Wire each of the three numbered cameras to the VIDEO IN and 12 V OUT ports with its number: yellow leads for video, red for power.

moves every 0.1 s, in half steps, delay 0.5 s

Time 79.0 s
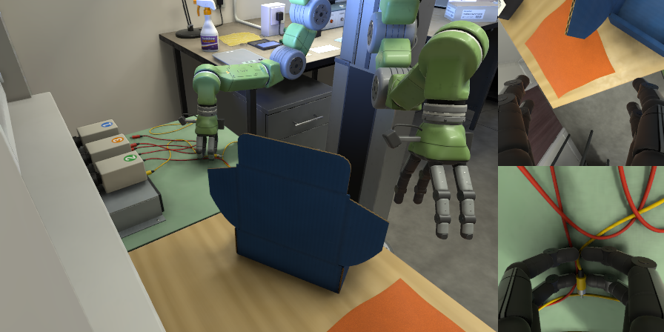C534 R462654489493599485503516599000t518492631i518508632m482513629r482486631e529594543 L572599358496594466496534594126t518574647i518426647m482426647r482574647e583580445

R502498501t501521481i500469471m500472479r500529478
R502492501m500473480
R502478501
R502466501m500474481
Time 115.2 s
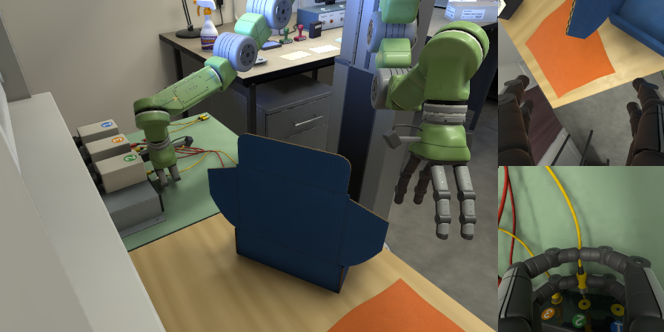C534 R436650457495595529545529415000t518493630i518504631m482512628r482490629e488570495 L572599358496594466496534594126t518574647i518426647m482426647r482574647e583580445

Re502524501 L501530503e500530500
R501498503e501520498 L501532503e499528502
R501500503e499518497 L499524502e500522500
Re499516497 L498520504e498520499
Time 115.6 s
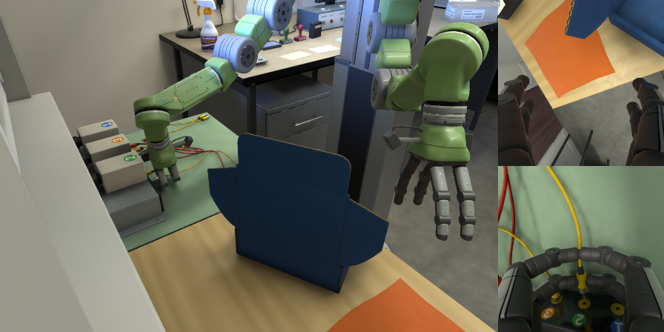C534 R435650457494595529545528415000t518493630i518504631m482512628r482490629e489574496 L572601358496594466496534594126t518574647i518426647m482426647r482574647e583582445

Re499514497 L500516504e498518499
Re499512497 L501510503e499514497
Re499508497 Le498508495
Re499506497 L501498503e500504496
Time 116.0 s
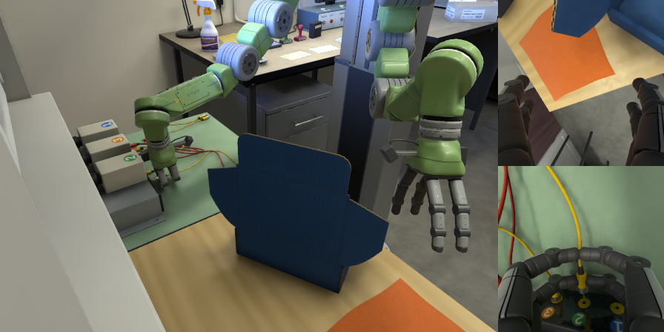C534 R435650457494596529545528415000t518493630i518504631m482512628r482490629e489579496 L572607357496594466496534594126t518574647i518426647m482426647r482574647e583588445

hold
Re499500497 Le499502497
hold
R499500502r500527480e497510497 Le498508495
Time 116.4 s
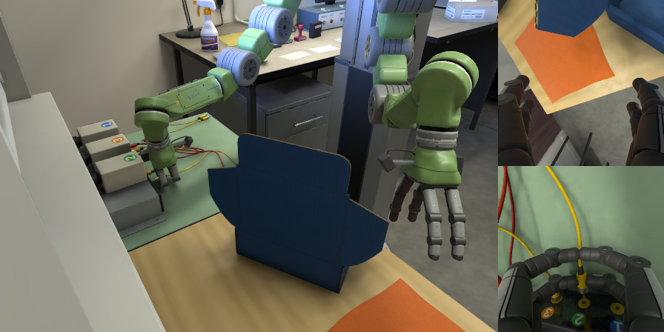C534 R435650457494596529545528415000t518493630i518504631m482512628r482490629e490582497 L572611357496594466496534594126t518574647i518426647m482426647r482574647e583591445

R494498499500502500500
R492498499500504500500
R490496498
R492502499
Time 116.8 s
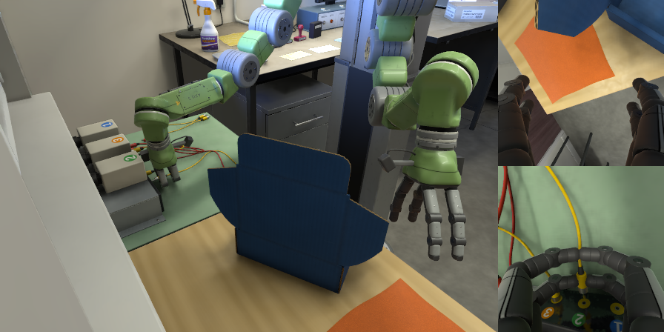C534 R435650457494595529545528415000t518493630i518504631m482512628r482490629e490582497 L572610358496594466496534594126t518574647i518426647m482426647r482574647e583591444

R487496494
R485496493
R482496492
R480498491
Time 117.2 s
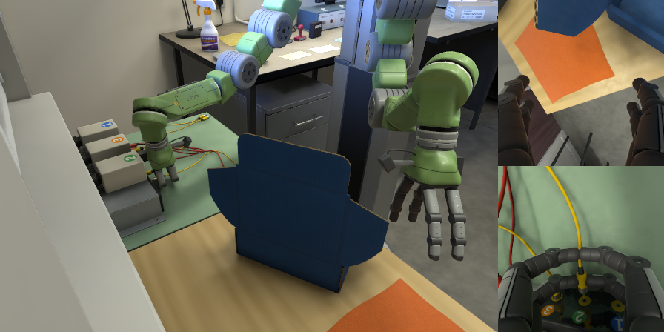C534 R434650456495595529544529415000t518493630i518504631m482512628r482490629e488582495 L572610358496594466496534594126t518574647i518426647m482426647r482574647e583592444

R479496488
R478494490
R480494491
R485494493
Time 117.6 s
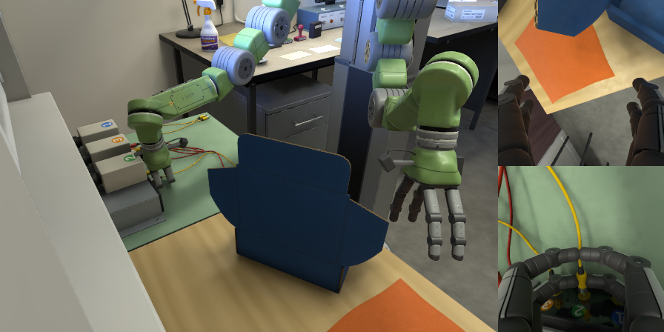C534 R432650455495595530544529415000t518493630i518504631m482512628r482490629e485577493 L572610358496594466496534594126t518574647i518426647m482426647r482574647e583592444

R490494498
R495492502
R500492504
R504494506
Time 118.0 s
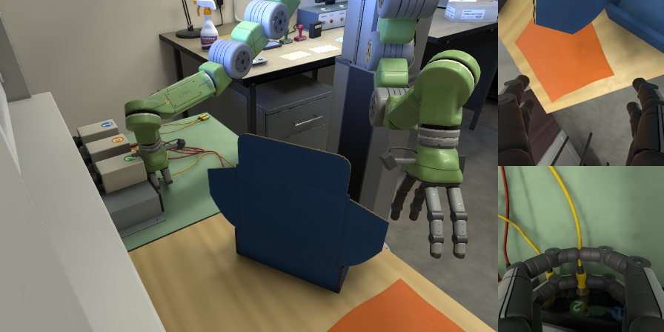C534 R430651454494596528545528415000t518493630i518504631m482511628r482490629e483574491 L573610359495594466496534594126t518574647i518426647m482426647r482574647e583592444

hold
R503494503
hold
hold
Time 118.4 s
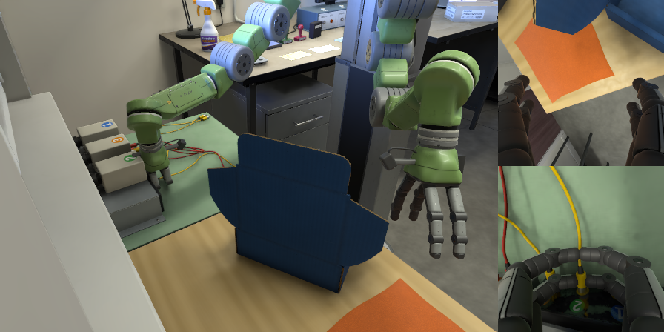C534 R430651454493596528545528415000t518493630i518504631m482511628r482490629e486578493 L573610358496594466496534594126t518574647i518426647m482426647r482574647e583592444

hold
Rt500517487i500474477m500476484r500525482
Rt500507493i500487488m500486492r500514491
Rt500494499i500506497m500501500r500498499
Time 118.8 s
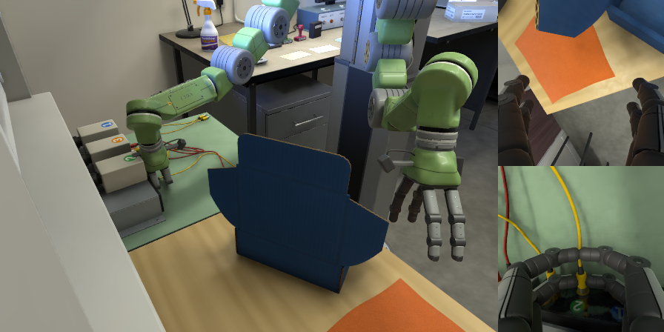C534 R431651454493596529545529415000t518493630i518504631m482511628r482490629e486578493 L572611357496594466496534594126t518574647i518426647m482426647r482574647e583592444

Rt500488501i500515500m500508502r500491501
Rt500488501i500516501m500509502r500490501
Rt500493501i500511502m500509502r500491501
Rm500507501r500497500
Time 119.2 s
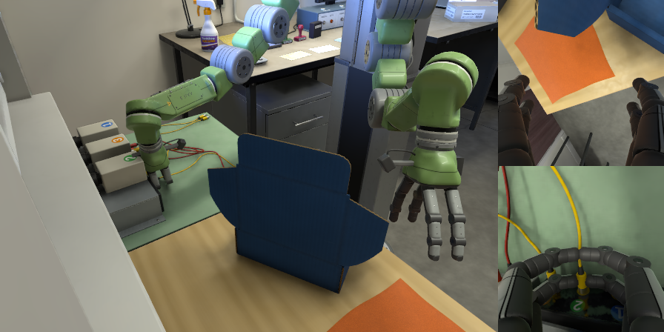C534 R431650454494595529545529415000t519492630i518504631m482512629r482490629e486578493 L572610358496594466496534594126t518574647i518426647m482426647r482574647e583592444

hold
R502492501t500501500i500499500r500501500
R505478498i500499500
R513466499495498502500m500501500
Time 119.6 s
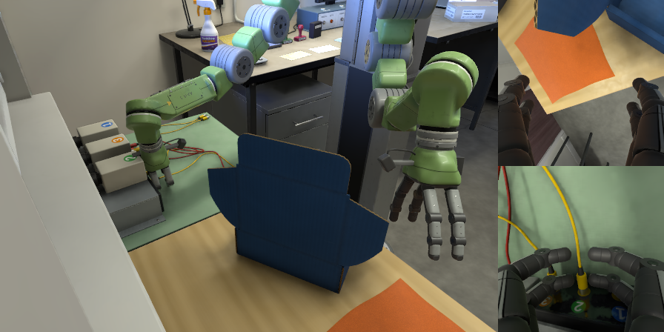C534 R431650455494595529544529415023t519480630i518519630m482519630r482480630e485578493 L572610358496594466496534594126t518574647i518426647m482426647r482574647e583592444

R530462511486496507500m500499500
R548464524478492510500m500498500
R567468522472468514500m500497500
R585474512469438521500
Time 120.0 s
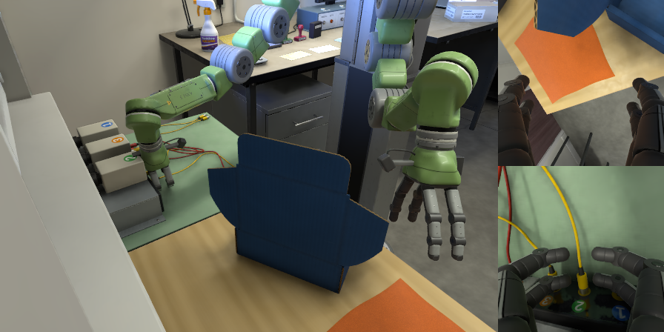C534 R431649454495595529544528415023t519480630i518519631m482523631r482480630e486578493 L572610358496594466496534594126t518574647i518426647m482426647r482574647e583592444

R593484503475418522500
R594492496485410518500
R590500490499410506500
R587510487513410495500
